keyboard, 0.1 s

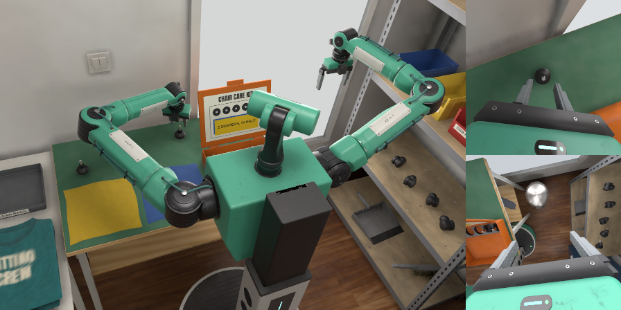R 490 977 1397, 0 100 0, 93 0 37, 110. L -128 1194 1344, 5 95 29, 99 -1 -15, 44. Base. Camera 2137, 6 71 70, 100 -9 0

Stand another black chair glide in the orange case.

-
